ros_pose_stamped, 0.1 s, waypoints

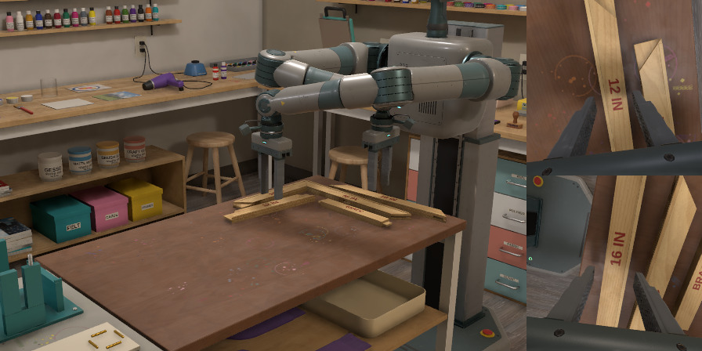R 343 36 855, 0 0 -100, 99 11 0, 58. L 633 -116 854, 0 0 -100, -7 -100 0, 54. Base. Camera 1909 1298 1510, -63 -72 -30, -75 66 0
right_pose: {position: {x: 0.3429, y: 0.0362, z: 0.8547}, orientation: {x: 0.668, y: 0.744, z: -0.001, w: 0.000}}
right_gripper: {position: 0.0578}
left_pose: {position: {x: 0.6330, y: -0.1161, z: 0.8535}, orientation: {x: -0.999, y: 0.034, z: -0.001, w: 0.001}}
left_gripper: {position: 0.0538}
base: {forward: 0.0000, left: 0.0000, turn_left: 0.000}

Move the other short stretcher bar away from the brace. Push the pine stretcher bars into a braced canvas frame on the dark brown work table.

right_pose: {position: {x: 0.3425, y: 0.0358, z: 0.8480}, orientation: {x: 0.672, y: 0.741, z: 0.001, w: -0.002}}
left_pose: {position: {x: 0.6326, y: -0.1166, z: 0.8475}, orientation: {x: -0.999, y: 0.033, z: -0.001, w: 0.002}}
base: {forward: 0.0002, left: 0.0001, turn_left: 0.000}
